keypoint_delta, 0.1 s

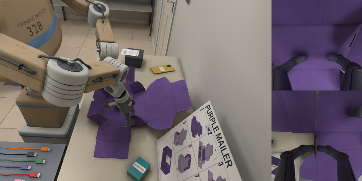R 29 640 541, 35 93 9, 2 -11 99, 4, tips 0 -13 130, 0 7 131. L -40 698 688, 26 97 -2, 3 2 100, 49, tips 0 33 130, 0 -33 131. Base. Camera 702, 4 66 75, 100 -6 0

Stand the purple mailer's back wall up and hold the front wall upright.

R494490499499505457503497539t500478501i500526500 L499509502500501503500498489t500505506i500499501
